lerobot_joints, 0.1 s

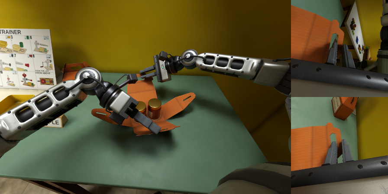R joints 74 68 -82 99 -60 28 -94, 551 -217 915, 58 68 -45, 70 -13 70, 13. L joints 67 12 -73 94 -55 73 -4, 267 -127 927, -68 -58 -45, -61 11 78, 13. Torso joints 317. Base. Head -24 42. Camera 116 -34 1197, 68 -30 -67, -41 -91 0
{"right_j1.pos": 74.2, "right_j2.pos": 68.1, "right_j3.pos": -81.5, "right_j4.pos": 99.5, "right_j5.pos": -59.6, "right_j6.pos": 27.8, "right_j7.pos": -94.4, "right_grip.pos": 12, "left_j1.pos": 67.5, "left_j2.pos": 11.5, "left_j3.pos": -72.6, "left_j4.pos": 94.0, "left_j5.pos": -55.3, "left_j6.pos": 73.2, "left_j7.pos": -4.0, "left_grip.pos": 12, "t1.pos": 316.5, "forward.pos": 0.0, "left.pos": 0.0, "turn_left.pos": 0.0, "pan.pos": -24.1, "tilt.pos": 41.9}

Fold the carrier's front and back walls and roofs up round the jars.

{"right_j1.pos": 63.3, "right_j2.pos": 70.9, "right_j3.pos": -70.9, "right_j4.pos": 101.6, "right_j5.pos": -44.4, "right_j6.pos": 27.1, "right_j7.pos": -117.7, "right_grip.pos": 9, "left_j1.pos": 65.7, "left_j2.pos": 10.5, "left_j3.pos": -70.0, "left_j4.pos": 87.4, "left_j5.pos": -49.3, "left_j6.pos": 74.9, "left_j7.pos": -2.9, "left_grip.pos": 9, "t1.pos": 316.5, "forward.pos": -0.2, "left.pos": 0.0, "turn_left.pos": 0.0, "pan.pos": -24.1, "tilt.pos": 41.9}
